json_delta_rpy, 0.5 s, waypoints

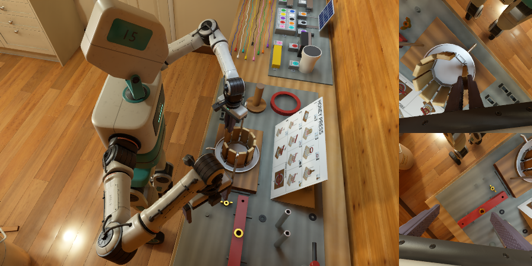R 360 -360 319, 0 0 -100, 79 61 0, 128. L 431 63 192, 0 0 -100, -73 69 0, 11. Base. Camera 365 -685 1178, -5 58 -81, 100 9 0

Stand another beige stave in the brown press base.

{"right": {"position": {"x": 0.1, "y": 0.3, "z": 0.1}}, "left": {"position": {"x": 0.9, "y": 1.3, "z": -22.0}, "grip": 0.21}}
